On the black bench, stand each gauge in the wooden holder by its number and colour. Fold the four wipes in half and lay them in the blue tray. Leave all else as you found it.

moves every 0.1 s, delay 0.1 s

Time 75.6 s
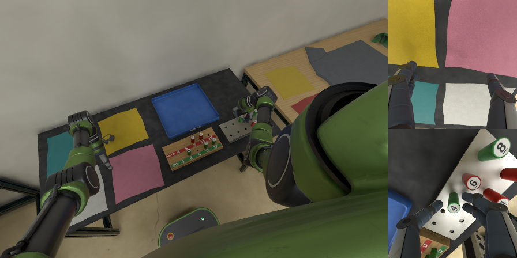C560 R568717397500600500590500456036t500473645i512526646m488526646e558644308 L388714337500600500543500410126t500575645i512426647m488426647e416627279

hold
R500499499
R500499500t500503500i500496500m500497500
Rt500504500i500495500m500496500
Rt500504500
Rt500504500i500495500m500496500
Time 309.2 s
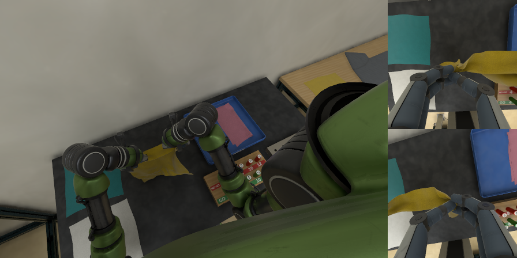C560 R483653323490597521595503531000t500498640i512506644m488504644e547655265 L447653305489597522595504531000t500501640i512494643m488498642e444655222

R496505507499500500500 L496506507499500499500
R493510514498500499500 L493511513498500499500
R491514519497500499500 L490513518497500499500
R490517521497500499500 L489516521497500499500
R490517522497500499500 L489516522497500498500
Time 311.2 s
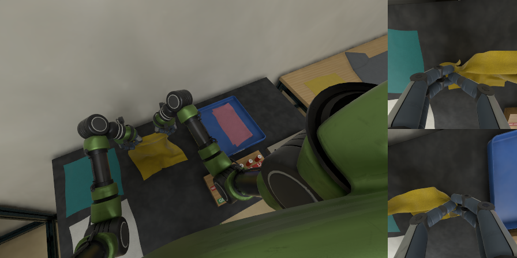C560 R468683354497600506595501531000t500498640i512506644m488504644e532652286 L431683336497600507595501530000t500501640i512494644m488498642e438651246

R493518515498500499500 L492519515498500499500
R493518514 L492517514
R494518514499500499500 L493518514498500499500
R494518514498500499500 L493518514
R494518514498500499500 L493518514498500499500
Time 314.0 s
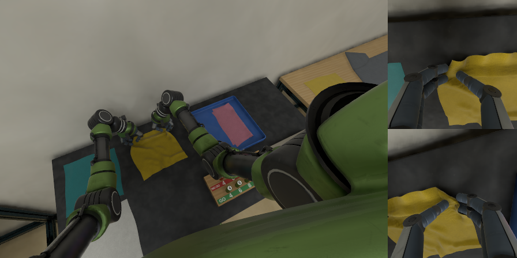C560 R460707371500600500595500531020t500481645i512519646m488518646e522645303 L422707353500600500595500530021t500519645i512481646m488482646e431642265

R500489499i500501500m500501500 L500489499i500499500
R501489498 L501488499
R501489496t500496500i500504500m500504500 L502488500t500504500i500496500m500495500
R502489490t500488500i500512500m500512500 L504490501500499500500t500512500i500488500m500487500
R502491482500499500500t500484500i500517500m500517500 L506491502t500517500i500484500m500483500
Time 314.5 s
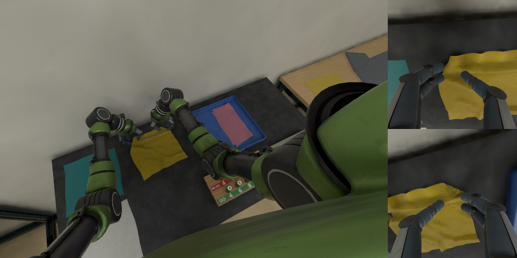C560 R460703371500600500595500531032t500475646i512524647m488524647e522645303 L423702353500600500595500530032t500525645i512476647m488477647e431642265

R503493475500498500500m500513500 L507493502500498500500t500513500i500487500
R504494471500497500500 L508494502500498500500
R504495469 L509495503500497500500
R504495469500498500500i500501500 L510495504
R504496469499498500500t500499500 L510495504500498500500m500499500
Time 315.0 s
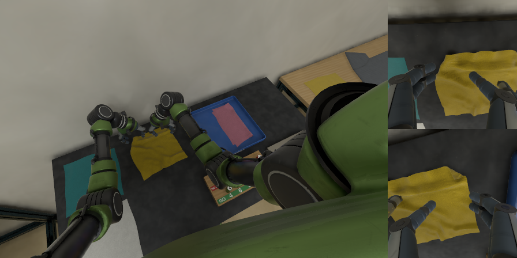C560 R461700361500600500594500534063t500459646i512540647m488540647e526648295 L425700355500600500594500533064t500541645i512460647m488461647e432642265

R504496470499497500500 L510495504500498500500
R504496470 L509496503500497500500
R504495470500497500500 L509496503
R504496469 L509496503500497500500
R504496469500497500500 L510495503
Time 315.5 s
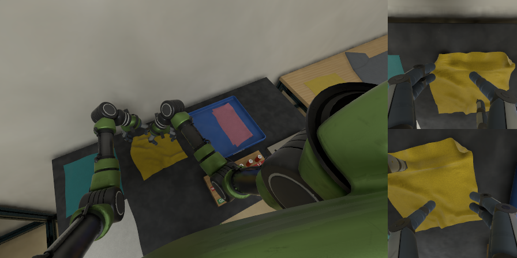C560 R462698349500600500593500537064t500459646i512540647m488540647e530652286 L429698357500600500593500536064t500541645i512460647m488460647e433642266

R504496469 L510495503500497500500
R504495470500498500500 L510495504
R504495470500498500500 L509496504501498500500
R504495470500497500500 L509496504501498500500
R504496469 L510496503500497500500
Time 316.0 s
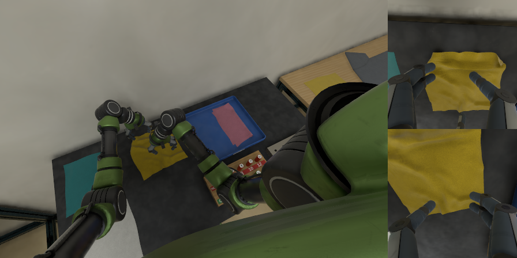C560 R464696336500600500592500540064t500459646i512540647m488540647e536654278 L433696359500600500592500539064t500541645i512460647m488460647e435641267

R504496469499498500500 L510495503
R504496469499498500500 L510495503500498500500
R504496472499497500500 L509496503501498500500
R503497480500498500500 L506497502
R502498489
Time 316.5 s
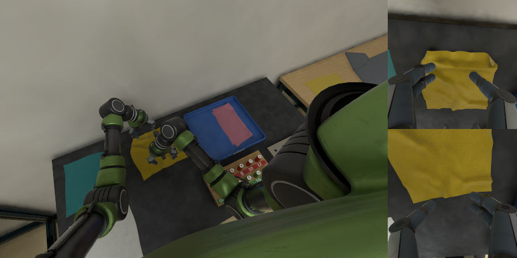C560 R465695323500600500590500543064t500459646i512540647m488540647e541655271 L437695361500600500591500543064t500541645i512460647m488460647e436641268

hold
hold
hold
R498504502500499500500t500504500i500496500m500496500 L500504499500498500500t500496500i500504500m500504500
R496510503500497500500i500497500m500497500 L500510500499497500500i500503500m500503500
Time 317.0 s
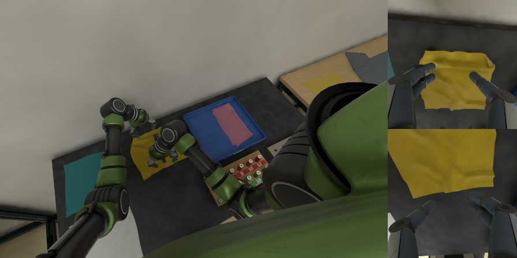C560 R466694321500600500590500544064t500459646i512540647m488540647e543655269 L438695361500600501590500543064t500541645i512460647m488460647e437641268

R493518506500494499500t500514498i500489499m500489499 L500518501499494501500t500485498i500511499m500511499
R492524507500493499500t500504500i500497500m500497500 L499523503500493501500t500497500i500503500m500503500
R492525508501493499500t500499500 L499525502500493501500t500501500
R493523506501494500500m500503500 L499524502500495501500t500505501i500497500m500497500
R496520503 L500520501500497500500
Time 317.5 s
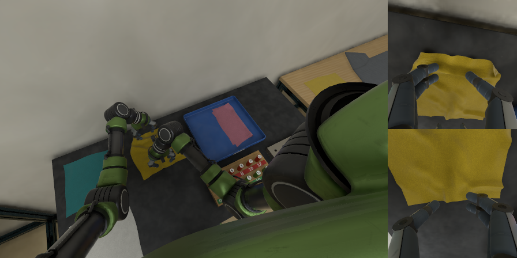C560 R463703324501600500586499551052t500465645i512534647m488534647e539654272 L438703362499600499586501551052t500535645i512466647m488466647e437641268

R499517501i500501500 L500516500
R500513500 L500512499
R500509499 L500508499
R500505499 L500505499
R500503499 L500503499
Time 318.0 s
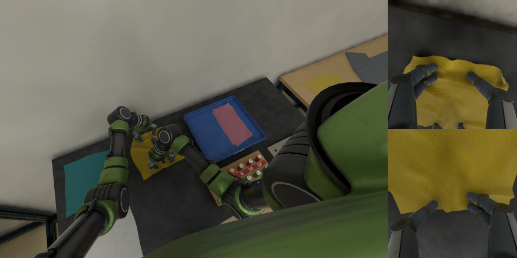C560 R462709325501600500585499553055t500463645i512535647m488536646e538654273 L437710363499600499585501552055t500536645i512464647m488464646e437640269

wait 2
Lt500501500
Rt500501500i500499500m500499500 Lt500499500i500501500m500501500
Rt500508499i500494499m500494499 Lt500492499i500506499m500506499
Rt500515497i500489498m500489498 Lt500485497i500512498m500512498
Rt500518496i500487498m500487498 Lt500481496i500514498m500514498
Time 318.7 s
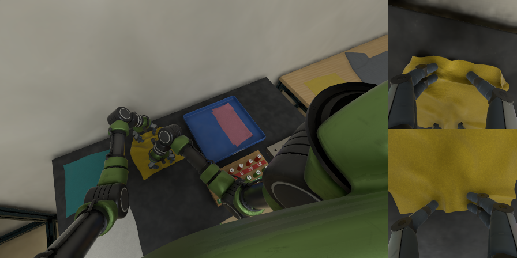C560 R462710325501600500585499553052t500465645i512534646m488535646e538654274 L437710363499600500585501552053t500535645i512465646m488466646e436640270

Rt500512498 Lt500486497
Ri500494500m500494500 Lt500494500i500506500
Rt500500502 Lt500500501m500503500
Rm500499501 Lt500501502m500501501
Rt500496502i500502501m500502501 Lt500504502i500500501m500498502
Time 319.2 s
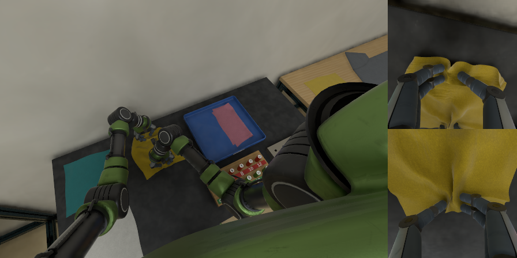C560 R462710325501600500585499553024t500481643i512521645m488522645e538654273 L437710363499600499585501552023t500518643i512477645m488479644e437640269

Rt500493501i500505501m500505501 Lt500508502i500496501m500494501
Rt500491501i500507501m500507501 Lt500511502i500494501m500492501
Rt500491501i500506501 Lt500511502i500493501m500492501
Rt500493501m500505501 Lt500510502i500494501m500494501
Rt500494501i500503501m500504501 Lt500509502i500495501m500497501
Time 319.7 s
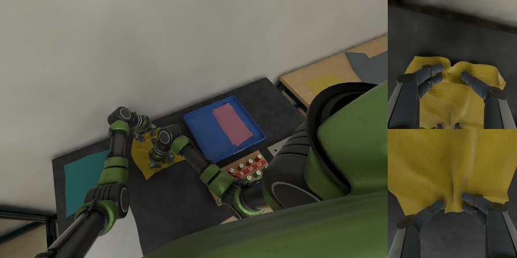C560 R462710325501600500585499553036t500473645i512526646m488526646e538654273 L437710363499600500585501552034t500525644i512474646m488473646e437640269

Rt500495501 Lt500508501
Rt500499500i500499500m500501500 Lt500502501i500499500m500501500
Rt500508499i500494499m500494499 Lt500494499i500505499m500505499
Rt500516496i500488497m500488497 Lt500487497i500510498m500509498
Rt500521494i500485496m500484496 Lt500483495i500514497m500513497
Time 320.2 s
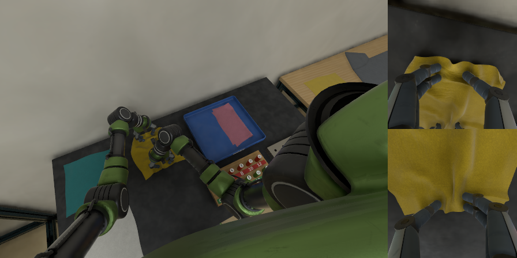C560 R462710325501600500585499553035t500473645i512525646m488526646e538654274 L437710363499600500585501552037t500527645i512473646m488473646e437640269

Rt500514495i500488497m500488497 Lt500487496i500510498
Rt500505500i500495500m500495500 Lt500495499i500506499m500505499
Rt500499502i500499501 Lt500501501m500501500
Rt500494503i500504502m500503502 Lt500505502i500498501m500497501
Rt500490503i500508502m500508502 Lt500509503i500494502m500494502
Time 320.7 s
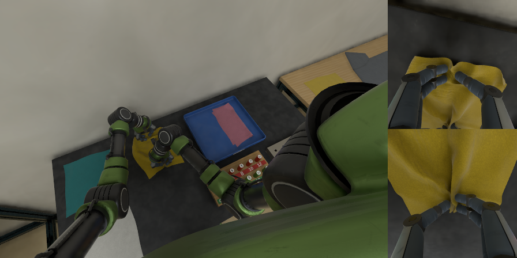C560 R462710325501600500585499553008t500488642i512513644m488514644e538654273 L437710363499600499585501552013t500514642i512483644m488483644e437640269

Rt500488503i500510502m500510502 Lt500511503i500493502m500493502
Lt500509503i500493502m500494502
Ri500506501m500505501 Lt500508503i500494502m500495502
Rt500499501i500500501m500501501 Lt500502501i500499501m500499501
Rt500506499i500495499m500495499 Lt500496499i500504499m500504499
